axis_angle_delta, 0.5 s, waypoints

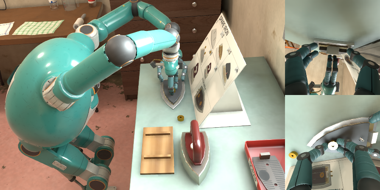R 490 -58 42, 0 0 -100, 13 99 0, 21, tips 0 -20 145, 12 18 146, -12 18 146. L 491 51 25, -5 -79 -61, 100 -1 -7, 76, tips 0 47 145, 12 -46 147, -12 -46 147. Base. Camera 495 -1163 830, -10 80 -59, 99 5 -9

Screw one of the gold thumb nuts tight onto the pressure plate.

right position: 0.2 0.0 0.6; rotation: -0.01 0.01 1.00 30.0; gripper: 2.0; thumb: 0.0 0.1 0.0; index: 0.0 0.0 0.0; middle: 0.0 0.0 0.0
left position: -0.2 0.0 -0.9; rotation: 0.52 0.85 -0.09 1.8; gripper: 7.6; thumb: 0.0 0.1 0.0; index: 0.0 0.1 0.1; middle: 0.0 -0.1 0.0
base: 0.0 0.0 0.0
